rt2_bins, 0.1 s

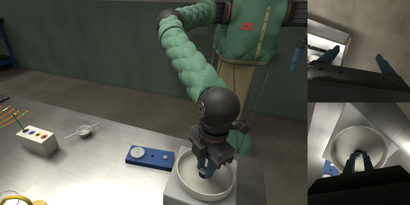R 1052 -226 88, 0 0 -100, 75 66 0, 24. L 772 67 299, 0 0 -100, 0 100 0, 110. Camera 1417 -276 524, -82 -21 -53, -25 97 -1

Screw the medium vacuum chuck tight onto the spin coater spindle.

0 128 128 128 128 128 89 215 128 128 128 128 128 128 0
